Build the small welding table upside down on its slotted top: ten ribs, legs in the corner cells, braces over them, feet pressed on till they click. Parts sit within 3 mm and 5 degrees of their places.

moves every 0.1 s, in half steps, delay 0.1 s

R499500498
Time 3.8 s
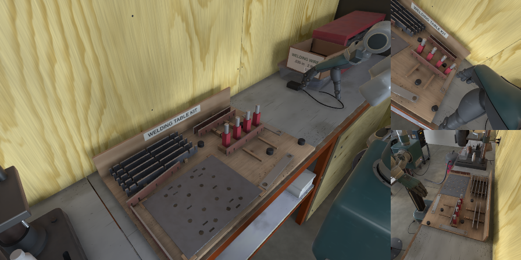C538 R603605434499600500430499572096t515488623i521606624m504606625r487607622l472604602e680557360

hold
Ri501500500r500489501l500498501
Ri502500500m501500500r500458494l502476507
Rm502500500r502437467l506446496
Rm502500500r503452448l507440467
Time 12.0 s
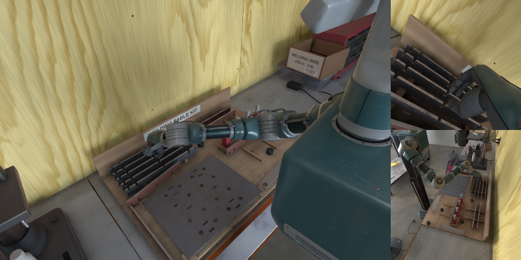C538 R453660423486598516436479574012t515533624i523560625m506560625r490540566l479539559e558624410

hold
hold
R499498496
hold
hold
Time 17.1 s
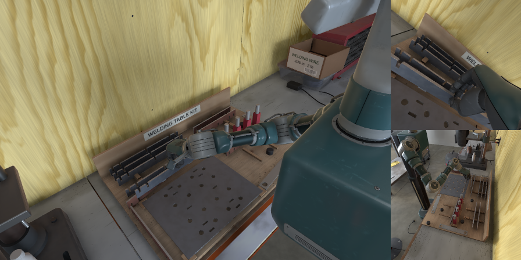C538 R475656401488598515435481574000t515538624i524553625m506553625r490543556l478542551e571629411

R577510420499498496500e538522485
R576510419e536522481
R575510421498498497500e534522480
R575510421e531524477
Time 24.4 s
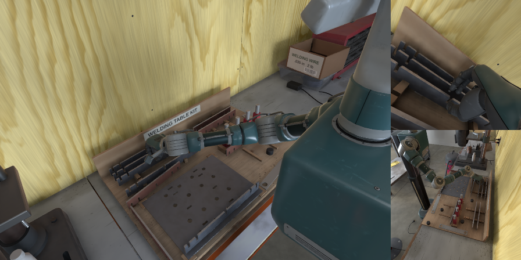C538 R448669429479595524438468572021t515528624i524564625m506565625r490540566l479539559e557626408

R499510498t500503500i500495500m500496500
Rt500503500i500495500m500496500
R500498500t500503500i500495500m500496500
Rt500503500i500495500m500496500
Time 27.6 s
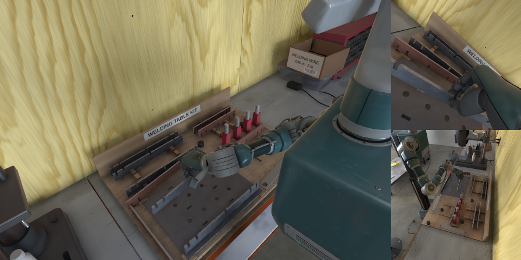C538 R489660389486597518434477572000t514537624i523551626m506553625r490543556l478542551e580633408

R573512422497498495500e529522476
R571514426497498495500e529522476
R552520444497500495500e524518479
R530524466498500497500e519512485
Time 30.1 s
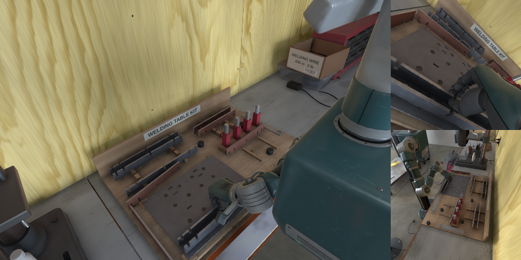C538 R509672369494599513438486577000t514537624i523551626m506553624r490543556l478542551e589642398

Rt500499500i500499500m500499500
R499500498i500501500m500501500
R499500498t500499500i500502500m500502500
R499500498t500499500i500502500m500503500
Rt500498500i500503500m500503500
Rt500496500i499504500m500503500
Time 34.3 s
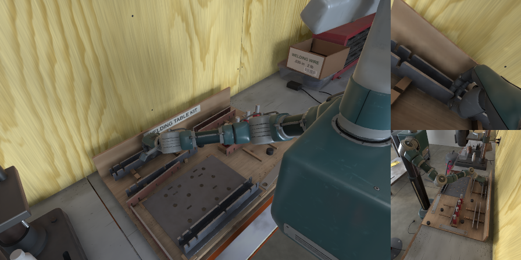C538 R442671436479595524438469572012t515533624i523561626m507560626r490540566l479539560e551625407

hold
hold
hold
R502496499
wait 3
R499500498t500505500i500493500m500494500
hold
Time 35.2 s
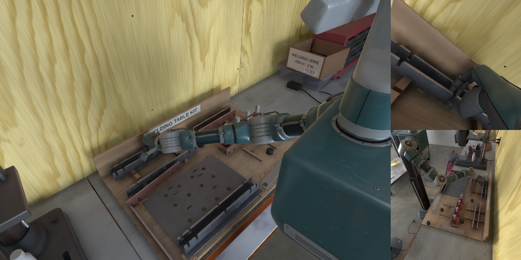C538 R442671436479595524438468572012t515533624i523561626m507560626r490540566l479539560e552625407

R499498498t500505500i500492499m500494500
Rt500501499i500497499m500499499
Rt501508497i499495498m499497498r500500499l500500499
Rt502515495i498493497m499494497r500500497l500500497
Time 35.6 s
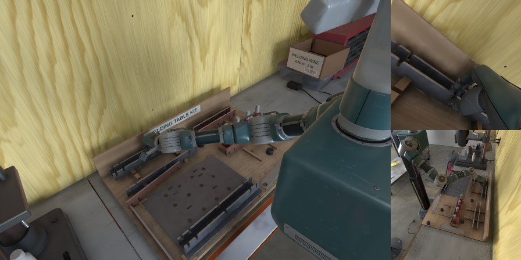C538 R442671436479595524438469572004t515536625i524554626m507555626r490540566l479539560e551624407

Rt502519493i498491496m499492496l501500497
Rr500500497
Ri498490496r500500497l501501498
Rr500500497l500500498
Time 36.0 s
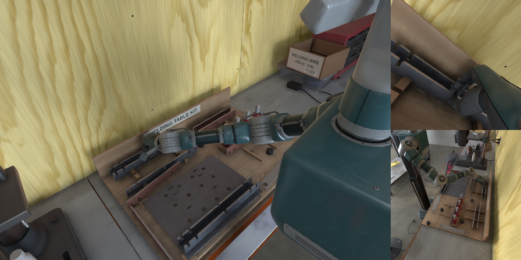C538 R442671436479595524438469572001t515538624i524553625m506554625r490540563l479539557e551624407

Rr500500497l500500498
Rr500500497l500500498
R501492497
R501474497r500501497l500501498
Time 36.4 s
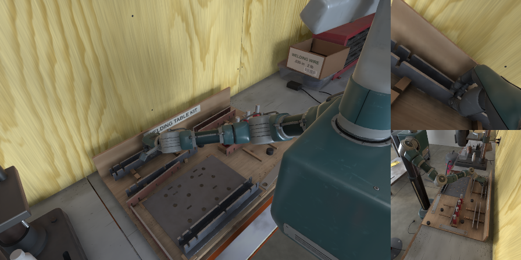C538 R442671436479595524438469572001t515538624i524553625m506554625r491540560l479539554e551624407

R501452497
R501430494e500474522
R508418487500500500500t501517494r499501499l500501499
R531430467498500497500
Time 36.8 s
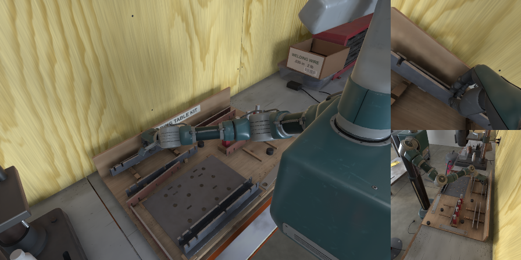C538 R443662436479595524438469572000t515538624i524553625m506553625r491541557l479541552e553621411

R556452446497498495500
R573478432496498493500i498491497r500502499
R576490430494498494500e552514509
R575498429494498494500e550512507
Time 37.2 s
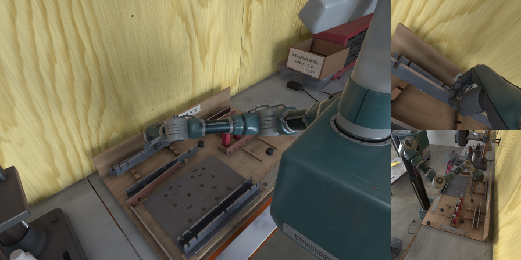C538 R453654427482596522437472572000t515537624i524552625m506553625r490542556l478541551e560622413

R575500429496498493500e545512503
R576506426496498493500e545516499
R573510430496500493500e543516496
R568526436496500493500e541520492
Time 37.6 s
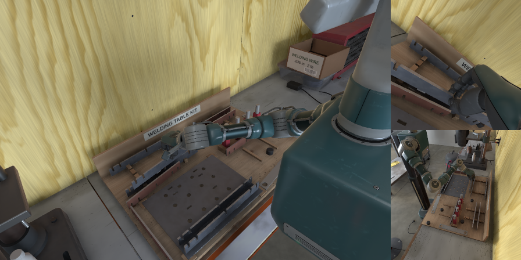C538 R469654412485597518434477572000t515537624i524552626m506553625r490543556l478541551e571625414

R557542445496498493500e538520489
R538548463496498493500e530518487
R517540482e517512489
R504522492e507506496
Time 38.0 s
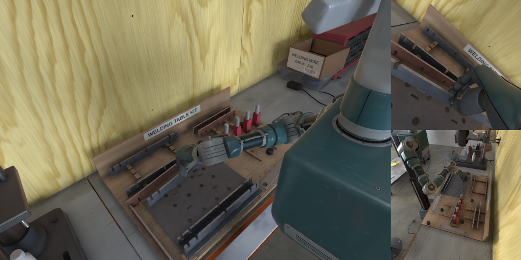C538 R482663401489598515433482572000t515537624i524552626m506553625r490543556l478541551e579630411

Re500502500
R499496496
hold
hold
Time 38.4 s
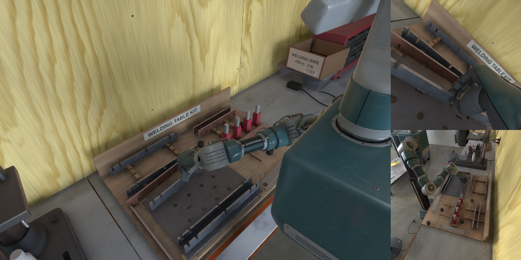C538 R482666401490598514433483572000t515537624i524552626m506553625r490543556l478541551e580631411

R501494497
R501496497499502498500
R501498497497506499500
R498502497496510501500t502518493m500494497
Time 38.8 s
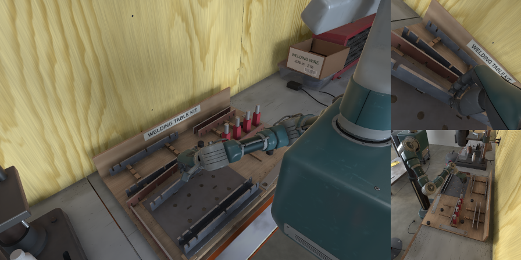C538 R482667401491599514433483572000t515537624i524552626m506553625r490543556l478541551e580631411

R501504497496510501500
R502504499497508499500
R501502497
R499502496
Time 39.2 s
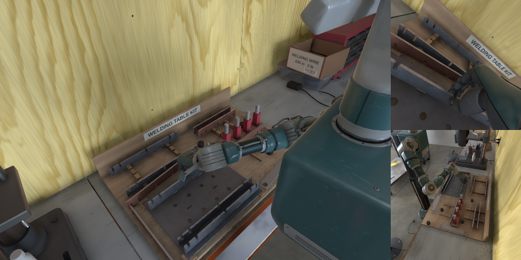C538 R482668401491599512438485577000t515538624i524552626m507554625r490543556l478541551e579632409

R499504496
R501504497
R501504497
R501506497
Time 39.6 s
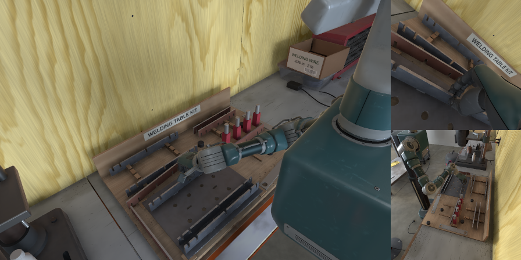C538 R482670400491599512438485577000t515538624i524552626m507554625r490543556l478541551e579633408

R501508497
R501508497
R501506497
hold
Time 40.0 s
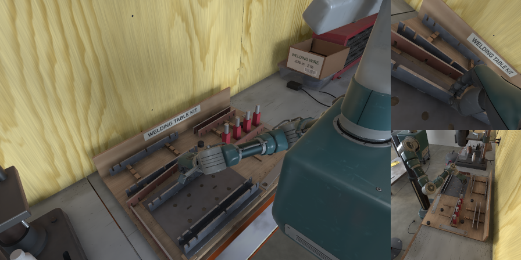C538 R482671400491599512438485577000t515538624i524552626m507554625r490543556l478541551e579633408

hold
R501494497
R502484496
R501474497
R499468496e495488511
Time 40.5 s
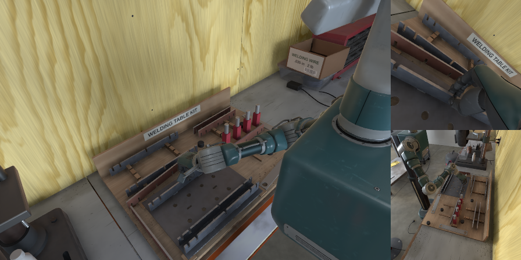C538 R482670400492599511438486577000t515538624i524553626m507554625r490543556l478541551e579633408

R499476496
hold
hold
hold
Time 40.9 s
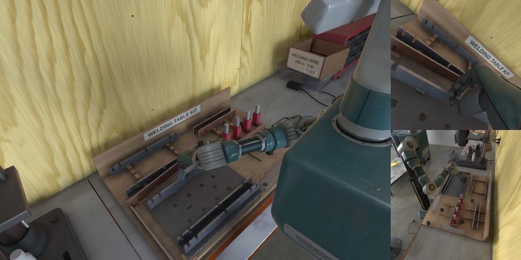C538 R482666400491599512438486577000t515538624i524553626m507554625r490543556l478541551e578632409

R501502497500506500500
R501508497501510497500
R501508497
R501504497
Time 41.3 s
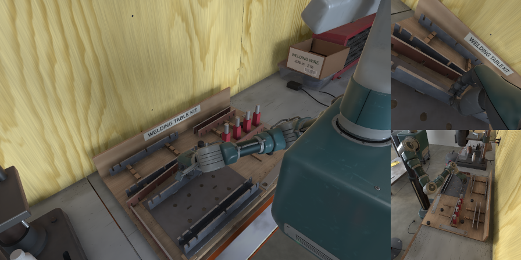C538 R482668400493599512442486580000t515538624i524553626m507554625r490543556l478541551e577633408

R502504499
R501504497i497490496
R501504497
R499504496
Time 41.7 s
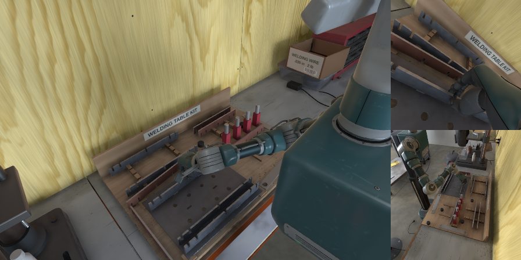C538 R482670401493599512442486580000t515538624i523552626m507554625r490543556l478541551e577633408

R501506497
R501502497
R501500497
hold
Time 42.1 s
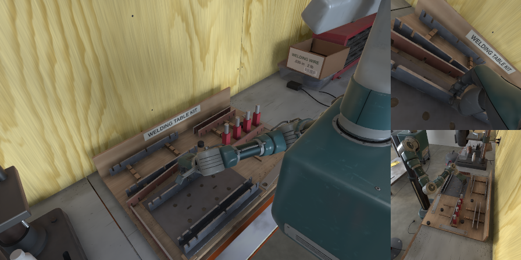C538 R482671400493599512442486580000t514538624i523553626m507554625r490543556l478541551e577634407

hold
R501502497t501509497i499495498m499496498
R499500498t501500500i500499500m500499500
Rt500499500i500501500m500501500
Rt500499500i500502500m500502500
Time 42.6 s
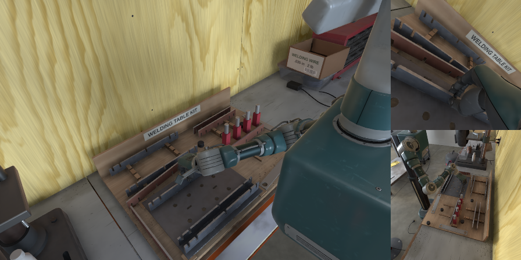C538 R482671401493599512442486580002t514537624i523553626m507555626r490543556l478541551e577634407

Rt500499500i500503500m500503500
Rt500498500i500503500m500503500
Rt500497500i500504500m500504500
hold
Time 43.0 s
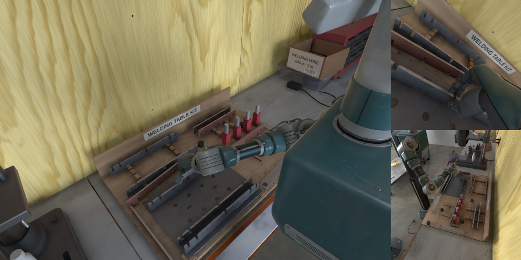C538 R482671401493599512442486580007t514535624i523556626m507557625r490543556l478541551e577634407

R499494498i500504500r500498504l500500502
R496474501497500499500t501494500i500508500m500506500r500499503l500499503
R486454507493498497500t501490500i500511500m500510500r500498507l501498506
R457454529487496492500t501492500r500500504e457468522
